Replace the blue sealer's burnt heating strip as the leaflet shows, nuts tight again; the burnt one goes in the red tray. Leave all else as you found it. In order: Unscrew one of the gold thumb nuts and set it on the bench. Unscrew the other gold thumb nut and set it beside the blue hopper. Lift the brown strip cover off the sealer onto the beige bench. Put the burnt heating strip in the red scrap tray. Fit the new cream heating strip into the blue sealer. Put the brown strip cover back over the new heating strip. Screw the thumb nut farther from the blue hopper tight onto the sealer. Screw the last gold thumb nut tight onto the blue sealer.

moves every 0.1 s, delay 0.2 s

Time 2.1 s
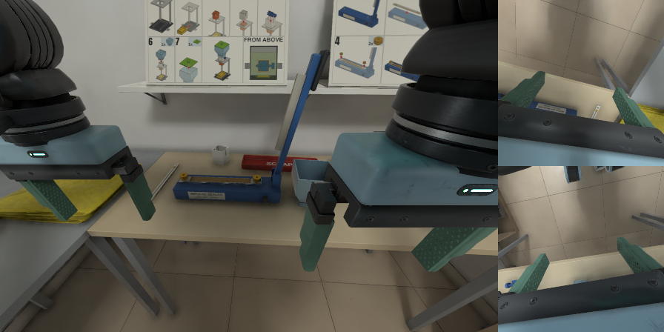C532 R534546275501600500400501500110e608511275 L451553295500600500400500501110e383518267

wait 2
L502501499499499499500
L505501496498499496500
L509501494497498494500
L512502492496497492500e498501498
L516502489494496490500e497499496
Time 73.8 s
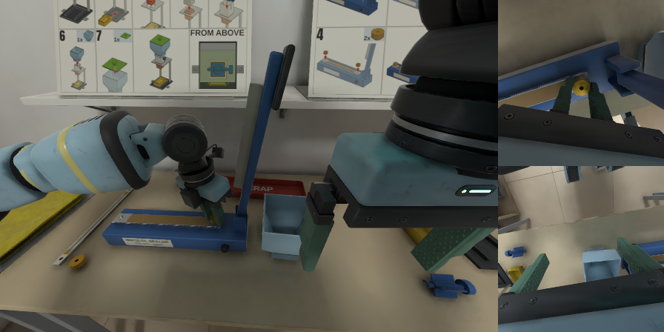C532 R534547275501600500400501500110e608511275 L483587320512599500585489449026e406539289

L499500501493447499500e499495499
L499500501492447499500
L499500501493447499500e499496499
L499500501493448499500
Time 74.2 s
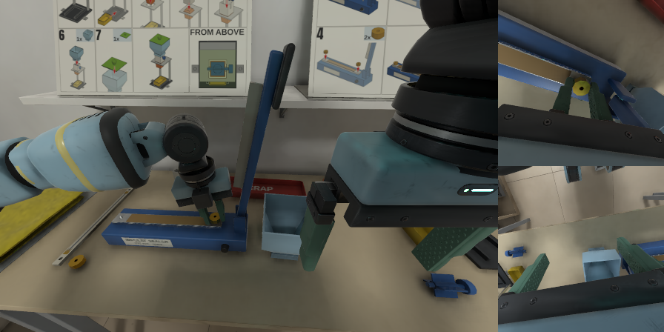C532 R534546275501600500400501500110e608511275 L483587320511599500596489524026e406537289

L498500500493448499500e498494498
L498500500493447500500
L498500500493447501500e501492499
L498500500493447500500
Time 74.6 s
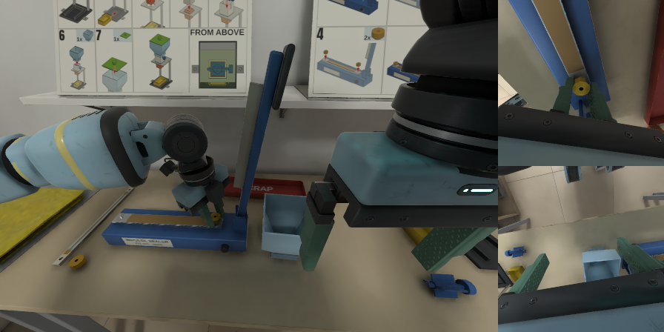C532 R534546275501600500400501500110e608511275 L483587320513599499550494586025e406535289

L498500500493447500500
L498500500492448500500e501492499
L498500500491448500500
L498500499491447500500
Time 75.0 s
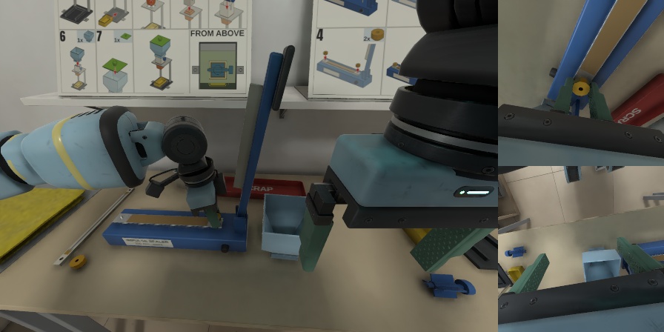C532 R534547275501600500400501500110e608511276 L483587320513599501483501598025e406533288

L499500499491447499500e501492498
L499499499491447499500
L499499499491447499500
L499499500492448498500e499494498
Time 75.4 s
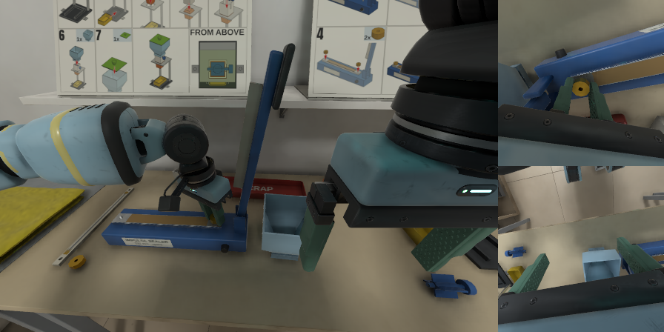C532 R534546275501600500400501500110e608511275 L483587320511599501418509556026e407529287

L499499500493448498500
L499499500493447498500e500490497
L499499500493451499500
L499499500496469499500
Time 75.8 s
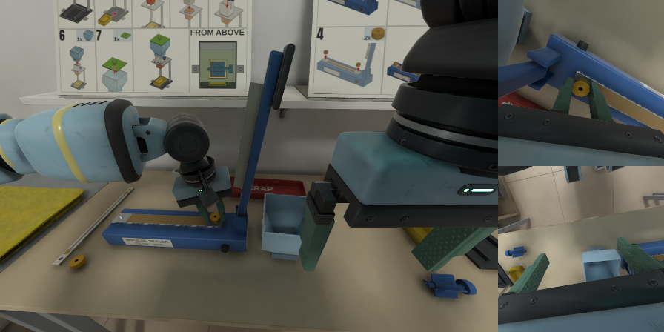C532 R534546275501600500400501500110e608511275 L483587320511599500405511471026e407526287

L499499500499492499510
L499499500503519500500
L499499500506540500500e498506501
L499499500507550499500
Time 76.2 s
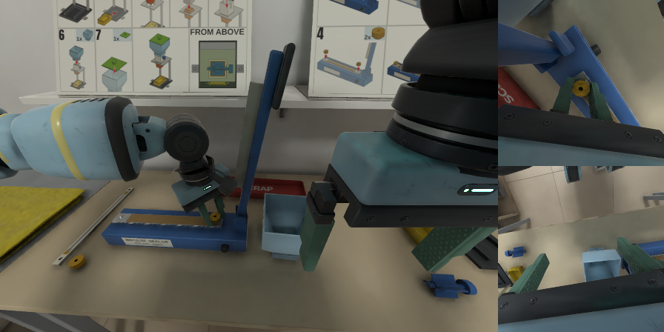C532 R534546275501600500400501500110e608511275 L483587320512599499419509442026e408524286

L499499500507552499500e497508501
L499499500507551499500
L500500499507551500500e498507501
L501500500507551500500
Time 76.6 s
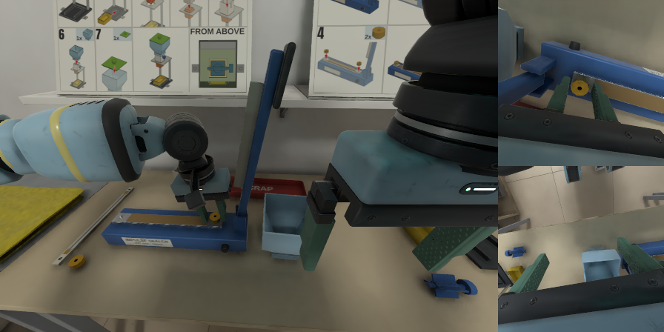C532 R534546275501600500400501500110e608511275 L483586320512599499402512514036e407527287

L501500500506551500500e500507502
L500501500506550500500
L500500500507551500500e500504501
L499501500507551501500
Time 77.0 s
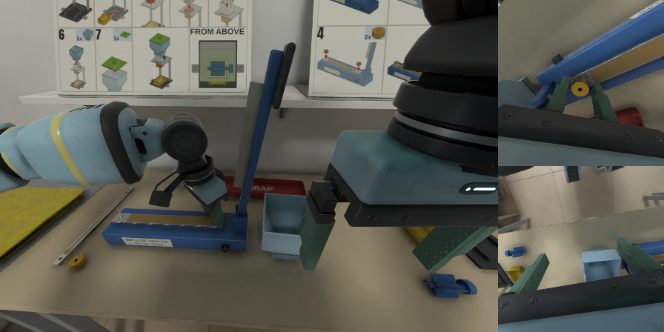C532 R534546275501600500400501500110e608511275 L483586320512599499440508580036e406530288

L500500500507550500500
L500500500506550500500e500505501
L500500500506551501500
L500499500507551500500
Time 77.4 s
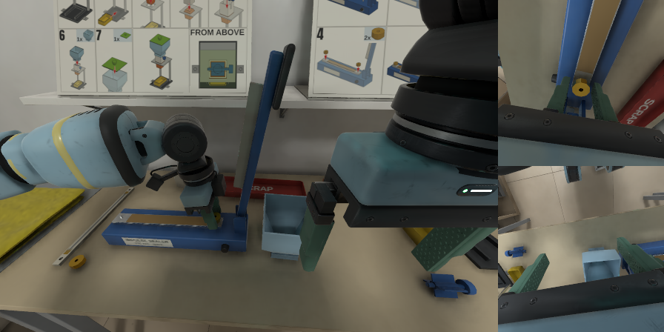C532 R534546275501600500400501500110e608511275 L483587320512599500504500600036e406533288

L500500500506547500500e498505500
L500501500504529500500
L500500500502510500500
hold
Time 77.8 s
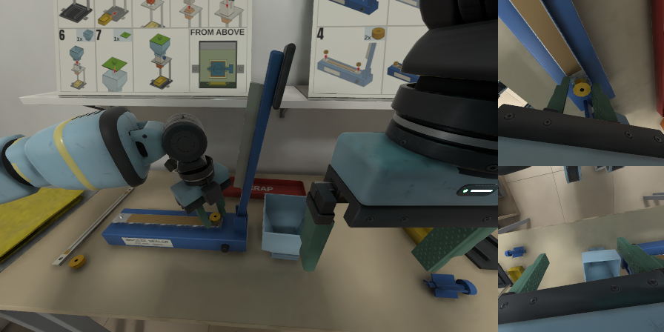C532 R534546275501600500400501500110e608511275 L483586320512599499575492566036e406535289

L500500500500500500464
hold
hold
hold
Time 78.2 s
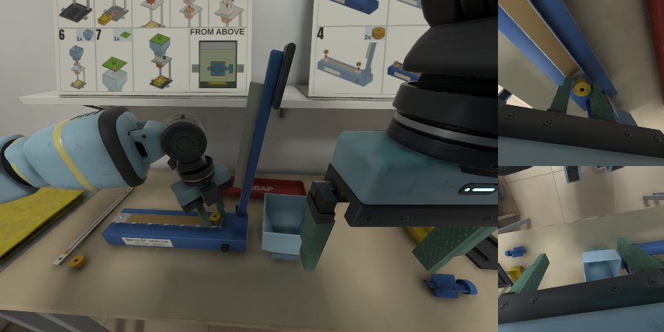C532 R534546275501600500400501500110e608511275 L483586320512599500577491563030e406536289

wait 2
L499500499497482500500
L499500499495465500500
L499500499495459500500e500494499
L499500499495458500500
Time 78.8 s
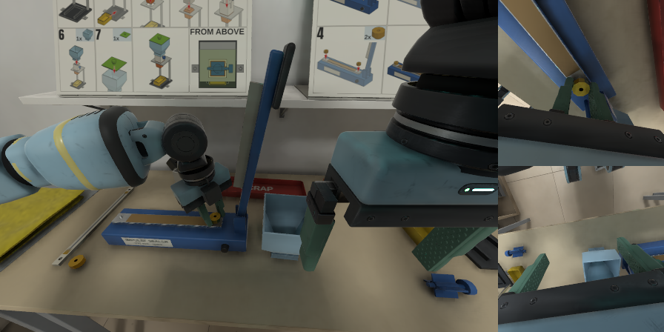C532 R534546275501600500400501500110e608511275 L483586320512599500570492571026e406535289

L500499499494458500500
L499499500494459500500e501492499
L499499500495459500500
L499498500495461500500
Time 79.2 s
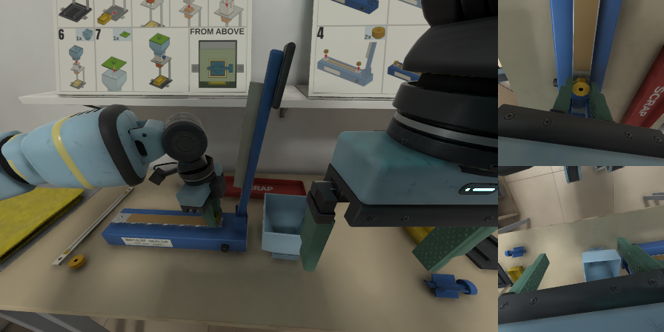C532 R534546275501600500400501500110e608511275 L483586320512599500515499599025e406534288

L499497500495475500500
L499496500
hold
hold
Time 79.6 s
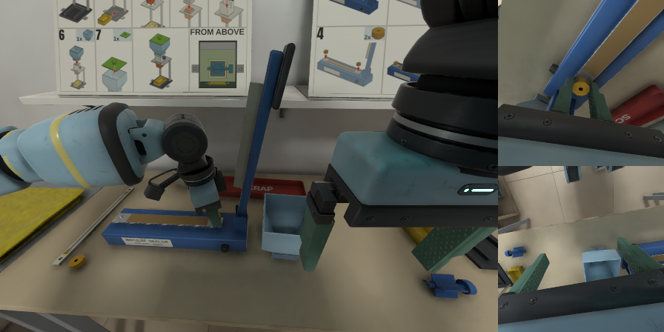C532 R534546275501600500400501500110e608511275 L483586320512599501465504594025e406532288

L499498500
L499499500
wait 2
L499499500497480500500e500496500
L499499500494461499500
L499499500493455499500e500493498
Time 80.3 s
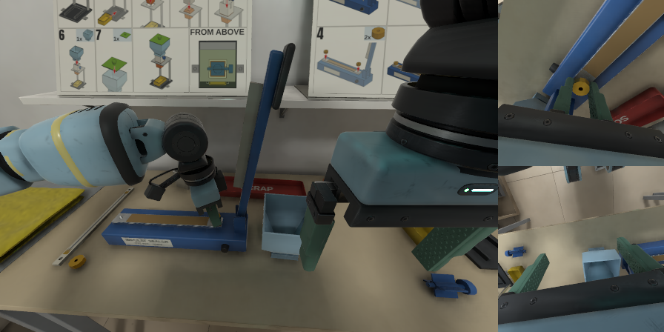C532 R534546275501600500400501500110e608511275 L483586320512599500460504592025e406532288

L499500500493455499500
L500500500494455500500
L500499500494458500500e503491499
L500498499496474500500
